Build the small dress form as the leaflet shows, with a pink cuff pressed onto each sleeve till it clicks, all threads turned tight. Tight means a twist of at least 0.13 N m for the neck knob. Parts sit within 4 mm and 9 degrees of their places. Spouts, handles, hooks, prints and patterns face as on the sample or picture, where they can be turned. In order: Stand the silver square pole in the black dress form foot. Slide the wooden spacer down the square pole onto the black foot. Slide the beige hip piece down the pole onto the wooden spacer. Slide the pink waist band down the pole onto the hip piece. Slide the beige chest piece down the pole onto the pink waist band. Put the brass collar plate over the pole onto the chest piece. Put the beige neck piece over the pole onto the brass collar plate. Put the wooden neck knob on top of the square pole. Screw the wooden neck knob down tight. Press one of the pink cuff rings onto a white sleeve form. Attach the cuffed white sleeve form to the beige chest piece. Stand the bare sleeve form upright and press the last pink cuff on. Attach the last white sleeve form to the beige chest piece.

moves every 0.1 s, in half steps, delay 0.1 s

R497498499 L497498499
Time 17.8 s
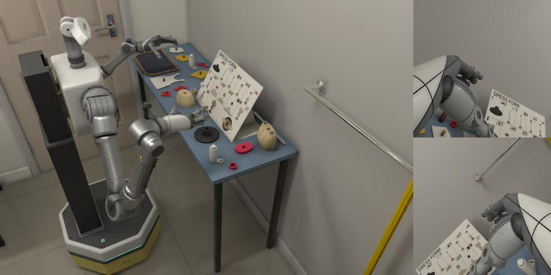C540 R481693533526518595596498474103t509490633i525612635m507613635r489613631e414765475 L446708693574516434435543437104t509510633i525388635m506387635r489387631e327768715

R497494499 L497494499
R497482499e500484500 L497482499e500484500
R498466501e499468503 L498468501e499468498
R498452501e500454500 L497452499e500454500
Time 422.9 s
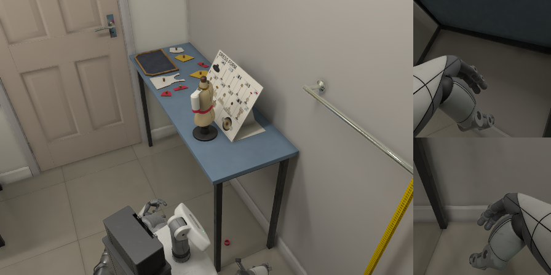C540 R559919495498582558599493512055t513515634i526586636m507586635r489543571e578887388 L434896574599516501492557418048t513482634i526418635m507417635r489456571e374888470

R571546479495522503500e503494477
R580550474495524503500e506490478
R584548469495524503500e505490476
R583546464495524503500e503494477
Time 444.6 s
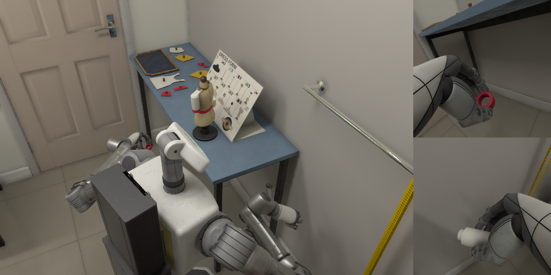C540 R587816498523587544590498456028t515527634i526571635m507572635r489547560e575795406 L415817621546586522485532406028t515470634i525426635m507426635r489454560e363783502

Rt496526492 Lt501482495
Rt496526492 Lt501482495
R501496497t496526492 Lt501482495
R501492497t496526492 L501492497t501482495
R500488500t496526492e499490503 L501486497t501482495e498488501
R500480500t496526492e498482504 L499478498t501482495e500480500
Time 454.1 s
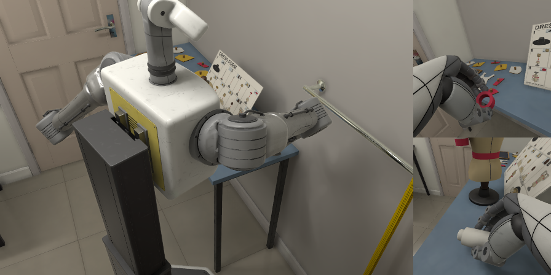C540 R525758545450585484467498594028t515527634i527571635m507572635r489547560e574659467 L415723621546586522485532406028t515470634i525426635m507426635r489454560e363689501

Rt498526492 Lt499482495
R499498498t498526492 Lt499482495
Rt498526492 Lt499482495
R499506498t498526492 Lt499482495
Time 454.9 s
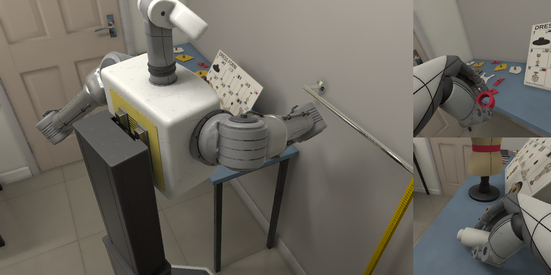C540 R525763545450585484467498594028t515527634i527571635m507572635r489547560e571663468 L415723621546586522485532406028t515470634i525426635m507426635r489454560e363689502

R498520497t498526492e480532498 Lt499482495
R500510496t498526492 Lt499482495
Rt498526492 Lt499482495
Rt498526492 Lt499482495
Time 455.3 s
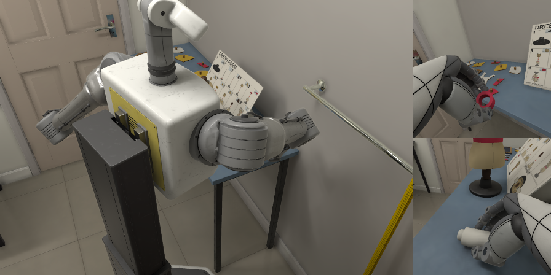C540 R525767546450585483466499594028t515527634i527571635m507572635r489547560e567668467 L415723621546586522485532406028t515470634i525426635m507426635r489454560e363688502

Rt498526492m499488496 Lt499482495
Rt498524493i498488496m499489496 Lt499482495
Rt499511498i499494499m500495499 Lt499482495
Rt500499500i500500501m501500500 Lt499482495
Ri500501500m500501500 Lt499482495
Lt499482495
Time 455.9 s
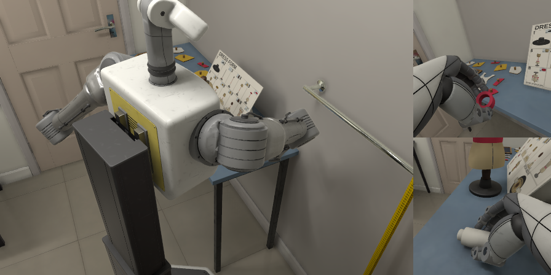C540 R525767546450585483466499594031t514525634i527572636m507573635r489547560e567668467 L415723621546586522485532406028t515470634i525426635m507426635r489454560e363689502

Rt500500499i500501500m500501500 Lt499482495
Rt500499500i500501500m500502500 Lt499482495
Rt499495500i500506500m500505500r500499502 Lt499482495
Ri499508499m500505500r500498505 Lt499482495
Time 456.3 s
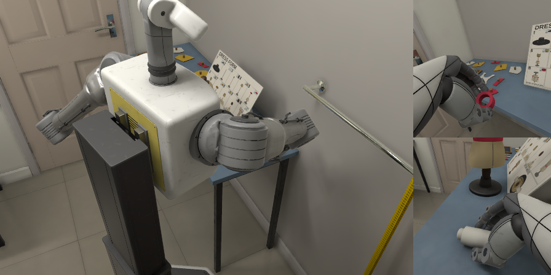C540 R525768546450585483466499594034t514524634i527574636m507575635r489547560e567668467 L415723621546586522485532406028t515470634i525426635m507426635r489454560e363689502

Rt500497500i499505499m500504500r500499506 Lt499482495
Rt500501500i499501500m500501500r500499506 Lt498482495
R502492499t500498500i499502500m500504500r500499505 Lt498482495
R505486501t499494500i500506500m500507500r500498504 Lt498482495
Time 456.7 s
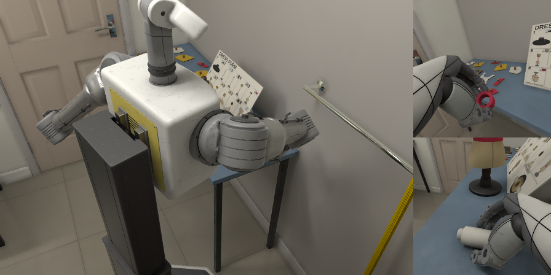C540 R525768546450585483466499594042t514521634i526580635m507579635r489545567e567668467 L415723621546586522485532406028t515470634i525426635m507426635r489454560e363689502

R513476502i500506500r500499503e511492498 Lt498482495
R518466503m500504500e517484497 Lt498482495
R524456505e519472500 Lt498482495
R526452505 Lt498482495
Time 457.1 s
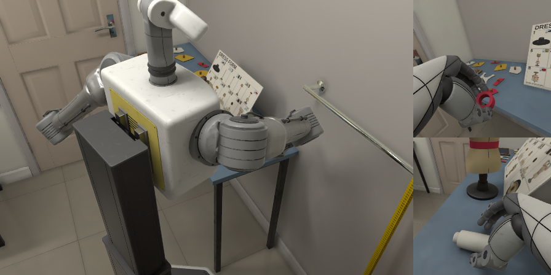C540 R529761547451585483466499594055t513515634i526586635m507587635r489543571e571664467 L415723621546586522485532406028t515470634i525426635m507426635r489454560e363689502

R522460506 Lt498482495
R515472502 Lt498482495
R506484499 Lt498482495
Lt498482495
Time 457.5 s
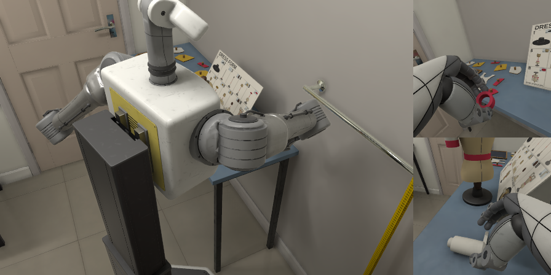C540 R532755548451585483466499594055t513515634i526586635m507587635r489543571e574659467 L415723621546586522485532406028t515470634i525426635m507426635r489454560e363688502

Lt498482495
Lt498482495
Lt498482495
Lt498482495
Lt498482495
R500496496 Lt498482495
Lt498482495
R500498496 Lt498482495
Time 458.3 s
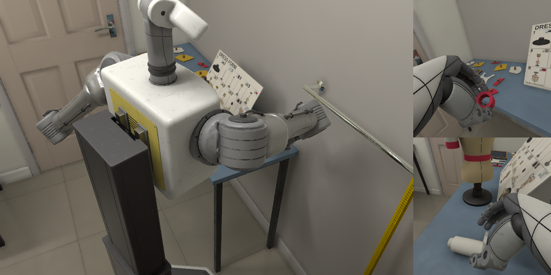C540 R532755548450585483466499594055t513515634i526586635m507587635r489543571e574659467 L415723621546586522485532406028t515470634i525426635m507426635r489454560e363688502

Lt498482495
Lt498482495
Rt500498500i500502500m500501500 Lt498482495
R495496496501500495500 Lt498482495
R490494492503500489500i500501500 Lt498482495
R484490489508498482500 Lt498482495
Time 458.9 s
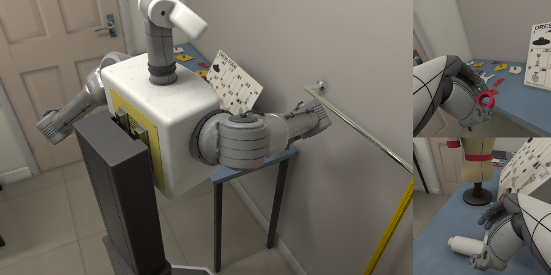C540 R531755548453586483466499594058t513514634i526588635m507588635r489543571e575658467 L415723621546586522485532406028t515470634i525426635m507426635r489454560e363688502

R477488488511498475500 Lt498482495
R471488487512498470500 Lt498482495
R468486486513498467500 Lt498482495
R468486486513498467500 Lt498482495
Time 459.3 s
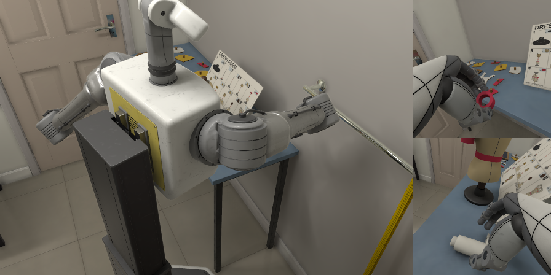C540 R527754546470595490465499594058t513513634i526588635m507588635r489543571e579653465 L415723621546586522485532406028t515470634i525426635m507426635r489454560e363688502

R468486486513498467500 Lt498482495
R468488486512498465500 Lt498482495
R468490486512498465500 Lt498482495
R470490485513498467500 Lt498482495
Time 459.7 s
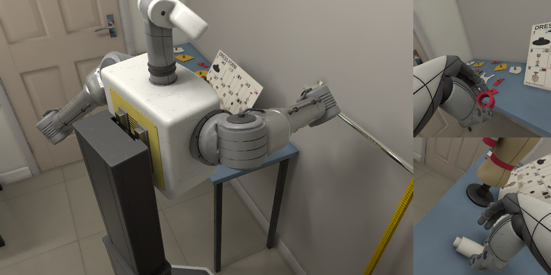C540 R522751544495600499463499593058t513513634i526588635m507588635r489543571e579647468 L415723621546586522485532406028t515470634i525426635m507426635r489454560e363688502

R468490486513498467500 Lt498482495
R470490485512498465500e470494527 Lt498482495
R467490484512498465500e468508524 Lt498482495
R470490485513498464500e463516524 Lt498482495
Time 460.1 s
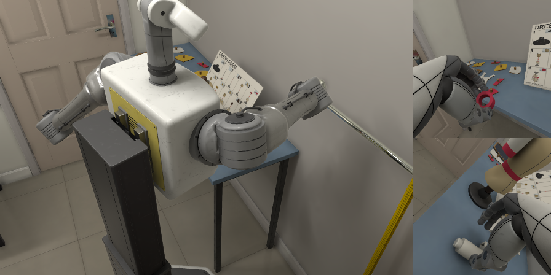C540 R517749542519598509462499592058t513513634i526588635m507588635r489543571e574644473 L415723621546586522485532406028t515470634i525426635m507426635r489454560e363688502

R473496486512498465500e463526520 Lt498482495
R479506489511498468500e467540511 Lt498482495
R489516493509498476500e474550499 Lt498482495
R499520498505498485500e488544491 Lt498482495
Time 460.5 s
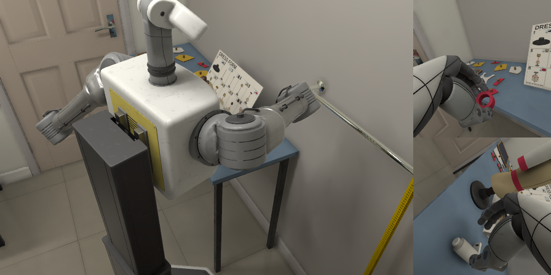C540 R513749540541589518460500592058t513513634i526588635m507588635r489543571e567650476 L415723621546586522485532406028t515470634i525426635m507426635r489454560e363689502

R507520500e497534488 Lt498482495
R507512500 Lt498482495
Lt498482495
Lt498482495
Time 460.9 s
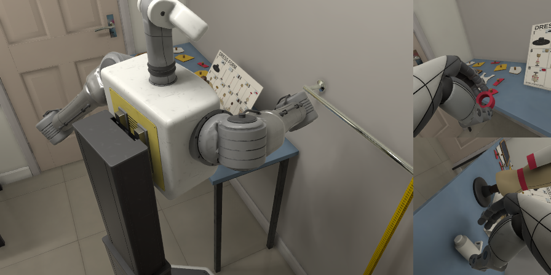C540 R514753541545587519460501592058t513513634i526588635m507588635r489543571e566657474 L415723621546586522485532406028t515470634i525426635m507426635r489454560e363689502

Lt498482495
R501500497 Lt498482495
R504508500501502502500e499516494 Lt498482495
R511522503e502536480 Lt498482495
R518538508e503562466 Lt498482495
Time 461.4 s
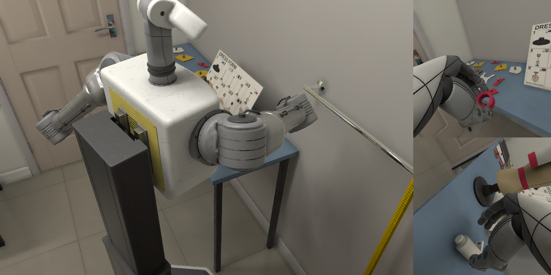C540 R514754541544588519461500592058t513513634i526588635m507588635r489543571e566658474 L415723621546586522485532406028t515470634i525426635m507426635r489454560e363689502

R524546509t500503500i500498500m500498500e502570460 Lt498482495
R525544506t501506500i500495500m500495500e497558467 Lt498482495
R519536505i500495500e493546472 Lt498482495
R514528503t501504500i500495500m500495500e493538476 Lt498482495
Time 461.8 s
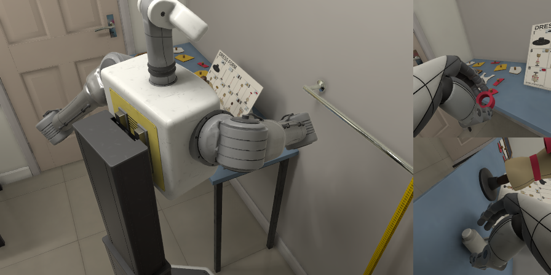C540 R519764543544588518461500592051t513517634i526585635m507584635r489543571e567670466 L415723621546586522485532406028t515470634i525426635m507426635r489454560e363689502

R508518502t500501500i500499500m500499500e494528482 Lt498482495
Rt500507499i500497499m500497499r500500499e498514492 Lt498482495
R501500497t500500501i500499500m500499500r500500501 Lt498482495
Rt500502500i500499500m500498500r500500501 Lt497482495
